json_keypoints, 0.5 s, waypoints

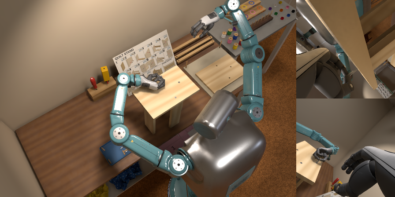R 530 -239 1343, 8 49 -87, 15 85 50, 38, tips 15 20 124, 21 73 126, 4 73 126. L 496 13 1210, 19 -96 -18, 98 18 8, 0, tips 19 -38 106, 20 -52 108, 7 -45 63. Base. Camera -158 535 2397, 43 -28 -86, -57 -82 -2
{"right": {"points": [520.3, -298.1, 1446.8, 526.1, -263.6, 1328.4, 534.6, -214.0, 1357.6], "thumb": [15.1, 20.1, 124.1], "index": [21.0, 73.1, 125.5], "middle": [3.8, 73.4, 125.5]}, "left": {"points": [473.6, 128.3, 1231.9, 506.3, 14.4, 1210.5, 486.7, 10.8, 1209.0], "thumb": [18.7, -37.7, 106.4], "index": [19.5, -52.4, 108.4], "middle": [6.6, -45.0, 62.7]}, "base": [0.0, 0.0, 0.000]}

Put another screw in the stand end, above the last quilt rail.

{"right": {"points": [520.4, -297.8, 1446.9, 526.2, -263.2, 1328.5, 534.7, -213.7, 1357.6], "thumb": [15.1, 19.6, 124.2], "middle": [3.8, 73.3, 124.8]}, "left": {"points": [474.3, 129.2, 1222.9, 507.0, 15.3, 1201.4, 487.4, 11.7, 1199.9], "thumb": [18.7, -47.7, 101.4], "index": [21.4, -40.4, 99.4], "middle": [6.6, -45.2, 63.4]}}
